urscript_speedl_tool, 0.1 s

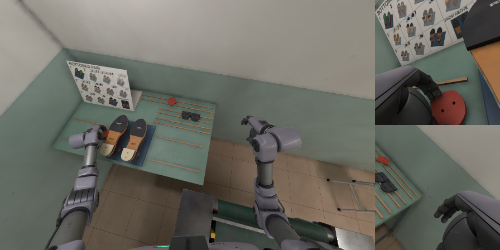R 299 595 223, 0 100 0, -4 0 100, 71, tips 15 4 125, 24 89 125, 5 89 125, -11 40 66, -27 38 59. L -576 823 284, 0 100 0, 33 0 -94, 50, tips 14 -17 124, 23 -80 125, 5 -83 125, -12 -43 55, -28 -40 50. Base. Camera 1652, 0 92 39, 100 0 0

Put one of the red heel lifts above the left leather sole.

speedl(in_tool([0.000, 0.000, 0.000, 0.00, 0.00, 0.00]), a=5) # right
rq_move(68) # right
set_thumb([0.000, 0.000, 0.000]) # right
set_index([0.000, 0.000, 0.000]) # right
set_middle([0.000, 0.000, 0.000]) # right
set_ring([0.000, 0.000, 0.000]) # right
set_little([0.000, 0.000, 0.000]) # right
speedl(in_tool([-0.002, 0.000, -0.221, 0.01, -0.04, 0.04]), a=5) # left
rq_move(163) # left
set_thumb([0.000, 0.000, 0.000]) # left
set_index([0.000, 0.000, 0.000]) # left
set_middle([0.000, 0.000, 0.000]) # left
set_ring([0.000, 0.000, 0.000]) # left
set_little([0.000, 0.000, 0.000]) # left
set_base([0.000, 0.000, 0.00])
